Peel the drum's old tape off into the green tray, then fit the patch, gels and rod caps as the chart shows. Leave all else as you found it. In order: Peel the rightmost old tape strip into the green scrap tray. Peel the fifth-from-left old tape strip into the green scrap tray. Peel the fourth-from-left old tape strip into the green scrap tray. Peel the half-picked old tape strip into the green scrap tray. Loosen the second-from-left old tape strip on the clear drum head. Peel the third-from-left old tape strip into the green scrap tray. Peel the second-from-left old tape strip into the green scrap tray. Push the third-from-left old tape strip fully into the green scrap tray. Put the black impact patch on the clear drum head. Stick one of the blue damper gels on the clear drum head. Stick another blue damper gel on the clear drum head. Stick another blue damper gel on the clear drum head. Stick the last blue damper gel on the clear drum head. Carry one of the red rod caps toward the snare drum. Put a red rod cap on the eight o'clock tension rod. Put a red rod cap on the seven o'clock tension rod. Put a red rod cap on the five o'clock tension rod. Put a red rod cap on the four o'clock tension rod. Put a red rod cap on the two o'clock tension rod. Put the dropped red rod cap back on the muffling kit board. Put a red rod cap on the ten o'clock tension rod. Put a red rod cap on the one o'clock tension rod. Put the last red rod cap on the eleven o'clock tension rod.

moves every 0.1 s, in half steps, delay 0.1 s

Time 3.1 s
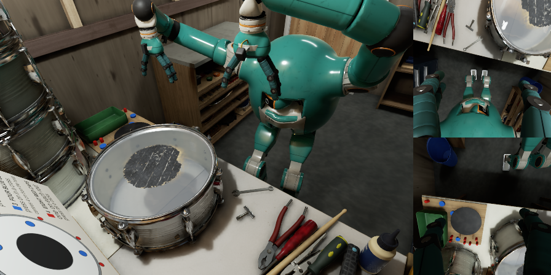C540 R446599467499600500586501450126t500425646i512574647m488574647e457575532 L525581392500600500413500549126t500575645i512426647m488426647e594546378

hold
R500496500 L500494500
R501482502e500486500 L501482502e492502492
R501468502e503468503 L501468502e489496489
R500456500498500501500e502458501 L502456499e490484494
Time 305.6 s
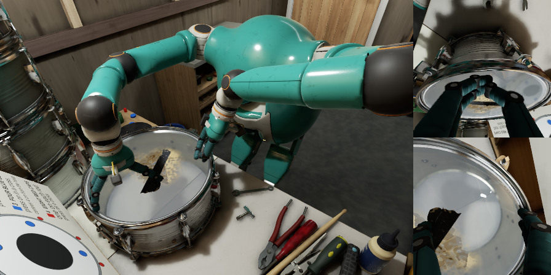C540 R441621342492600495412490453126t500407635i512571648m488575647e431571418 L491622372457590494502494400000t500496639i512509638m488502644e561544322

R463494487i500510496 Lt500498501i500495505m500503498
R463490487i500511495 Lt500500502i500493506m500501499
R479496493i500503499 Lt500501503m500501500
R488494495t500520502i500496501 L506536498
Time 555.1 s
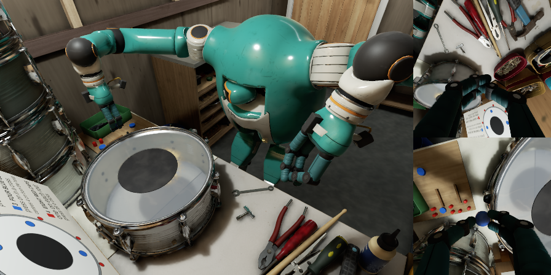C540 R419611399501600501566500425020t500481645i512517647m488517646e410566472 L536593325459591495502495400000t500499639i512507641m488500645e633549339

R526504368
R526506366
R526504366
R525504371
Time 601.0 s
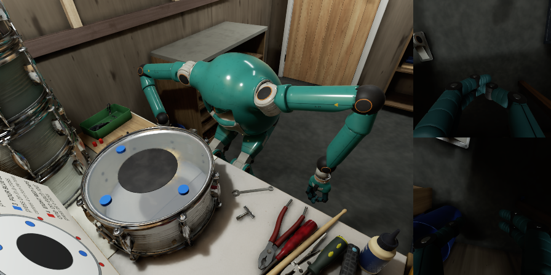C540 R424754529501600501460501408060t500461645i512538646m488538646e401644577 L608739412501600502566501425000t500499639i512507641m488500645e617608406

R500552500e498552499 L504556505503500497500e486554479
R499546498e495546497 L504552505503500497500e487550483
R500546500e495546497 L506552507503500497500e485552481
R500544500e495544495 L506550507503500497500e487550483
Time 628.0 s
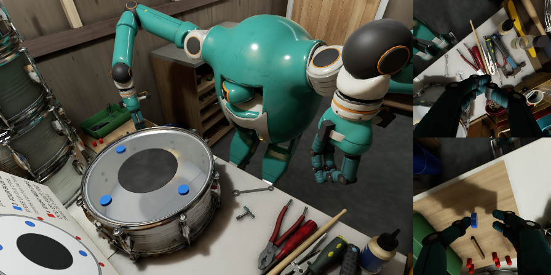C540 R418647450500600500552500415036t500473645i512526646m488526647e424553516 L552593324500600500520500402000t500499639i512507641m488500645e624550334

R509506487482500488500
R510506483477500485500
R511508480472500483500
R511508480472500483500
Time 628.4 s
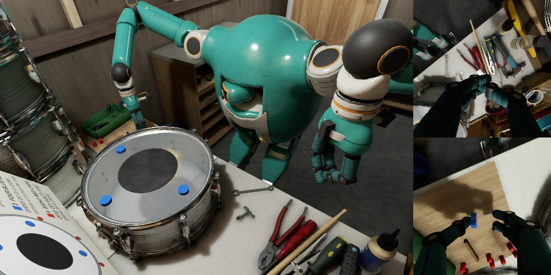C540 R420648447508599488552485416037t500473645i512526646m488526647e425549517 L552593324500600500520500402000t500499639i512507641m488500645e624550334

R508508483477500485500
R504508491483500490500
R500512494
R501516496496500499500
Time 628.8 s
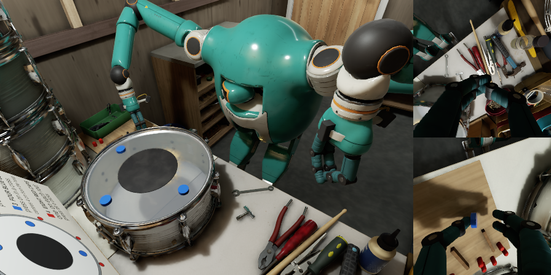C540 R422650443518594470549465420037t500473645i512526646m488526647e426548517 L552593324500600500520500402000t500499639i512507641m488500645e624550334

R501516498
R502512499
R500508500
R500506500
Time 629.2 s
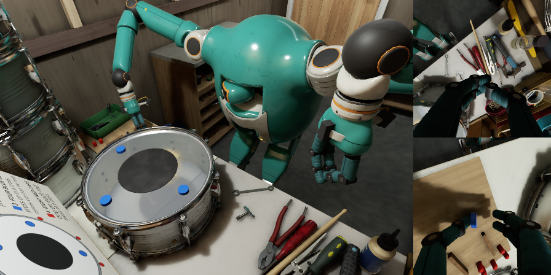C540 R423652443519593469549464420037t500473645i512526646m488526647e425550517 L552593324500600500520500402000t500499639i512507641m488500645e624550334

R500506500
R500504500
hold
hold
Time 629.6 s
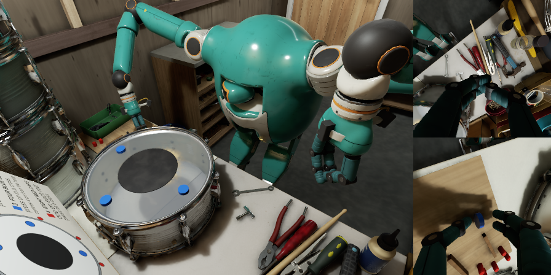C540 R423654443519593469549464420036t500473645i512526646m488526647e425551517 L552593324500600500520500402000t500499639i512507641m488500645e624550334

hold
R501500502505500503500t500494500i500505500m500505500
R499500502512500505500t500493500
R496500501515502508500t500493500
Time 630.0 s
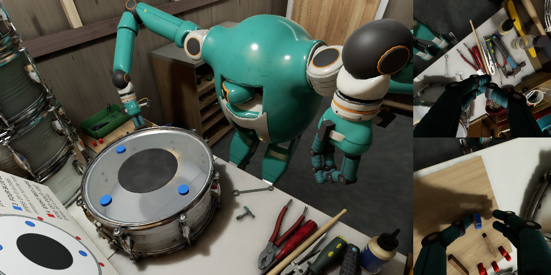C540 R423654443517594472549467419041t500471645i512528646m488528647e424552517 L552593324500600500520500402000t500499639i512507641m488500645e624550334

R495498504518502512500
R493498504515502510500t500500501
R493500506510502506500t500502500
R492500508505500503500
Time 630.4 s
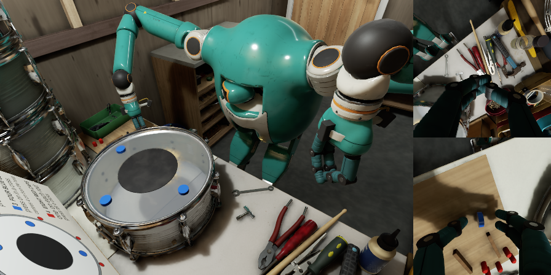C540 R421654444510598482550480416048t500466646i512531646m488531647e423555517 L552593324500600500520500402000t500499639i512507641m488500645e624550334

R492500510
R493500512
R494500510
R494500510
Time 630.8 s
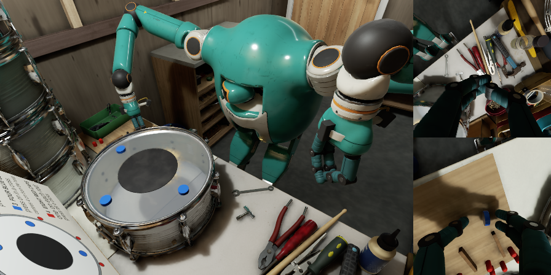C540 R420654446510598484550481416046t500468645i512531646m488531647e424553517 L552593324500600500520500402000t500499639i512507641m488500645e624550334

R494500510
R494500510
R494500510
R494500510
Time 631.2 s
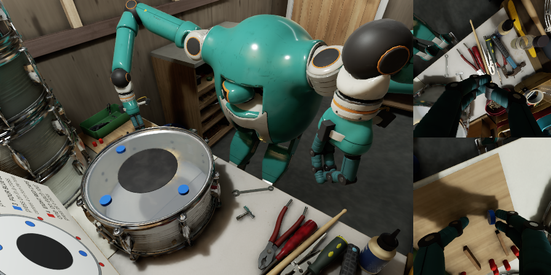C540 R418653449510598484550481416046t500468645i512531646m488531647e425550517 L552593324500600500520500402000t500499639i512507641m488500645e624550334

R496500507
R497500505
R499498502
R500486500
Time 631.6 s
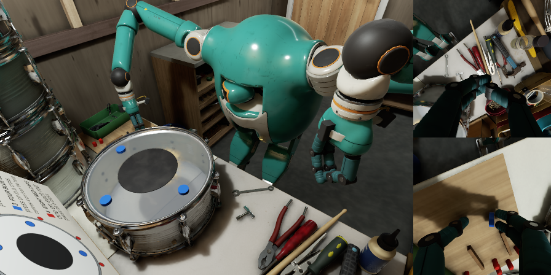C540 R417654450510598484550481416046t500468645i512531646m488531647e425549517 L552593324500600500520500402000t500499639i512507641m488500645e624550334

R501476498t500504500i500496500m500496500
R505474495505500503500t500505500i500495500m500495500
R508480492510500506500t500501500i500499500m500499500
R507486488515500508500t500508498i500494499m500494499
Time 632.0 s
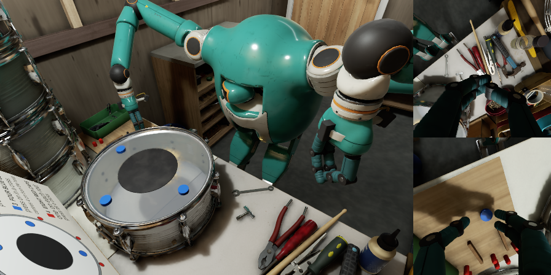C540 R418649450509599485550483415041t500470645i512528646m488528647e427547517 L552593324500600500520500402000t500499639i512507641m488500645e624550334

R506490486519500509500t500502500i500498500m500498500
R505494488517500510500t500507499i500494499m500494499
R504496493512500507500t500498501i500501500m500501500
R503496495505500505500
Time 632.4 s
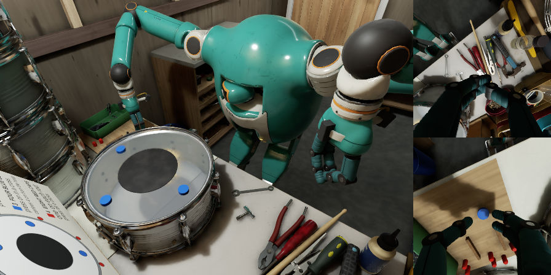C540 R419647447502600497551497414033t500475645i512525646m488525646e423555516 L552593324500600500520500402000t500499639i512507641m488500645e624550334

Ri500502501
hold
hold
R498512499
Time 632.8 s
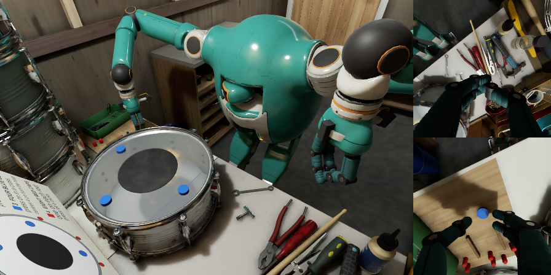C540 R419646447500600500551500414036t500473645i512526647m488526646e422557515 L552593324500600500520500402000t500499639i512507641m488500645e624550334

R496524495500498500500
R496528495
R496524495
R497522497
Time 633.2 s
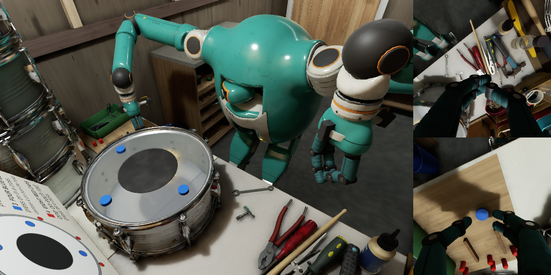C540 R419650446500600500552500415036t500473645i512526647m488526646e420562515 L552593324500600500520500402000t500499639i512507641m488500645e624550334

R498522501
R500520500
R500516500
R500510500
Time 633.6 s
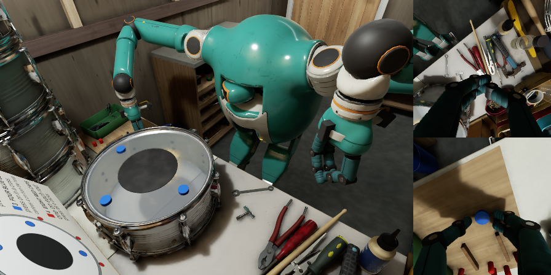C540 R418655445500600500552500415036t500473645i512526647m488526646e419566514 L552593324500600500520500402000t500499639i512507641m488500645e624550334

hold
hold
Rt500504500i500497500m500497500
Rt500510500i500496500m500490500
Rt500505500
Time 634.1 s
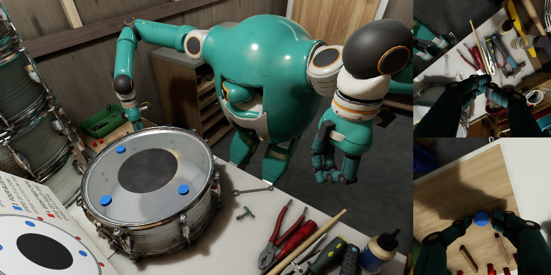C540 R418656445500600499552499415034t500474645i512525646m488525646e419567514 L552593324500600500520500402000t500499639i512507641m488500645e624550334

Rt500505500i500496500m500496500
Rt500504500i500496500m500497500
R500504500i500496500
Ri500496500
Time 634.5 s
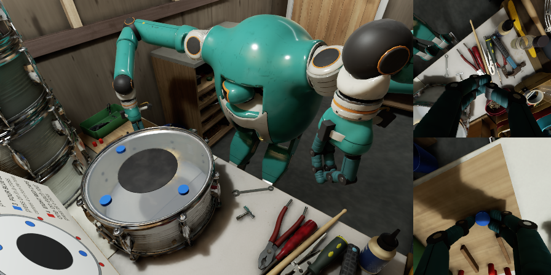C540 R418656446500600500552500415023t500479646i512520646m488518646e419567514 L552593324500600500520500402000t500499639i512507641m488500645e624550334

Rt500502499i500501500m500499500
Rt500505498i500498499m500497499
Rt500508497i500497499m500495498
hold
Rm500496499
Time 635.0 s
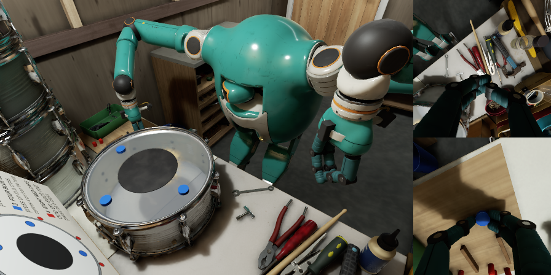C540 R418656446500600500552500415020t500481645i512519646m488517646e419567514 L552593324500600500520500402000t500499639i512507641m488500645e624550334

Rt500506498i500497499
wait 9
R500484500
R500462500
R499430496
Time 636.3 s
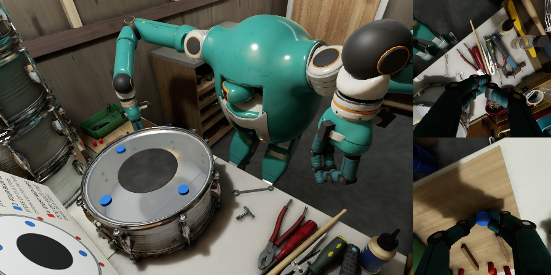C540 R418652446500600500552500415020t500481645i512519646m488517646e420563515 L552593324500600500520500402000t500499639i512507641m488500645e624550334

R495406491
R488386485
R485376477
R495376466
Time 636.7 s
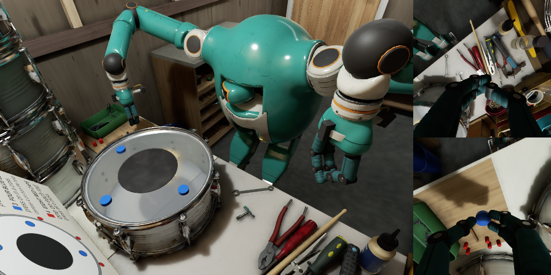C540 R416632443499600500552500414020t500481645i512519646m488517646e423554515 L552593324500600500520500402000t500499639i512507641m488500645e624550334

R511388456501498498500
R546424440501494498500e450578437
R579462424499492498500e442596402
R598488417500490500500e450572377
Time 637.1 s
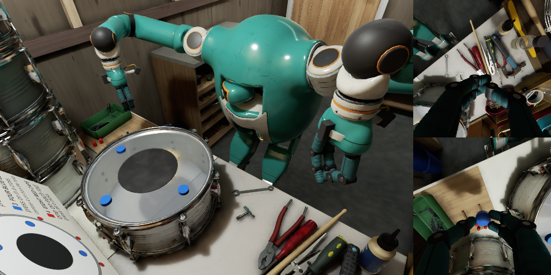C540 R422611432500600500554500416020t500481645i512519646m488517646e418560509 L552593325500600500520500402000t500499639i512507641m488500645e624550334

R606500417500490500500e464536371
R608504416500492500500e479512363
R606506417499492498500e491498363
R606504419499490498500e506486362
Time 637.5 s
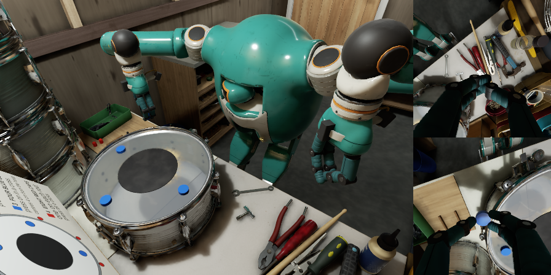C540 R445611414499600500560500420020t500481645i512519646m488517646e409570481 L552593324500600500520500402000t500499639i512507641m488500645e624550334

R602504420499492498500e518494362
R594506426499492498500e528492376
R582510436499492498500e534482397
R560514453
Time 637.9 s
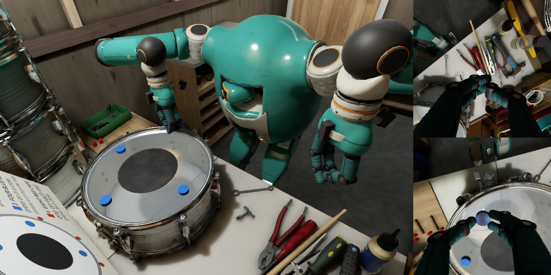C540 R467612397499600501565501424020t500481645i512519646m488517646e412568451 L552593324500600500520500402000t500499639i512507641m488500645e624551334

R535516470
R515512486t500505499i500496499m500495498
hold
R500500500
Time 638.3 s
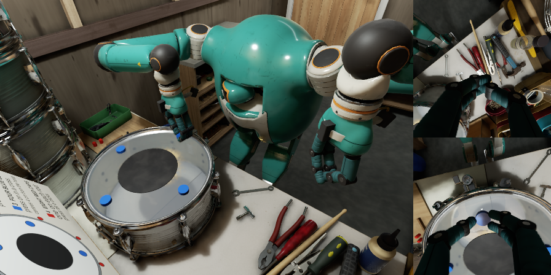C540 R473615391500600500566500425020t500481645i512519646m488517646e417568439 L552593324500600500520500402000t500499639i512507641m488500645e624550334

hold
R500502500
R502510499
R502518501
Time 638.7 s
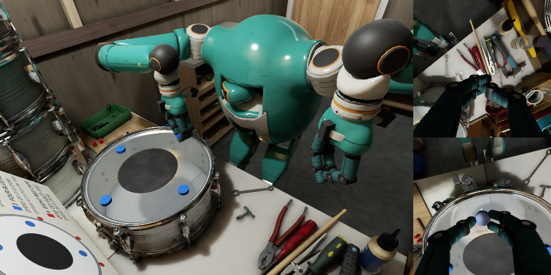C540 R473615391500600500566500425020t500481646i512519646m488516646e417568439 L552593324500600500520500402000t500499639i512507641m488500645e624550334

R502520501
R502518499
R502516499
R500514500
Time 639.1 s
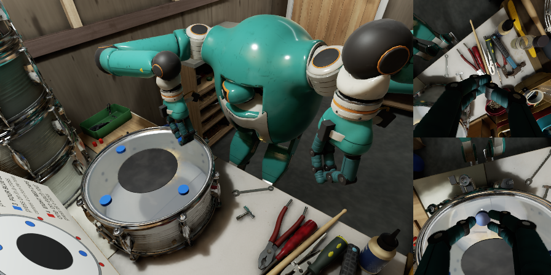C540 R474619391500600500566500425020t500481646i512519646m488516646e417570439 L552593324500600500520500402000t500499639i512507641m488500645e624550334

hold
R500506500
hold
hold
R500500500
